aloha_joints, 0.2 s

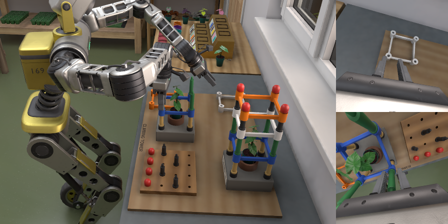R joints 113 50 -108 121 -78 83 -94, 369 -180 175, 1 0 -100, -31 -95 0, 30. L joints 102 21 -124 82 -118 40 -107, 638 92 108, 66 -12 -74, -18 -98 0, 30. Torso joints 326. Base. Camera 221 -1229 854, 13 82 -56, 99 -14 3
[1.781, 0.367, -2.161, 1.424, -2.065, 0.690, -1.873, 0.27, 1.979, 0.875, -1.879, 2.119, -1.357, 1.444, -1.637, 0.27, 0.326, 0.000, 0.000, 0.000]

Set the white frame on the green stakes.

[1.680, 0.258, -2.149, 1.131, -1.907, 0.602, -2.094, 0.27, 2.030, 0.872, -1.872, 2.105, -1.304, 1.471, -1.652, 0.27, 0.326, 0.000, 0.000, 0.000]
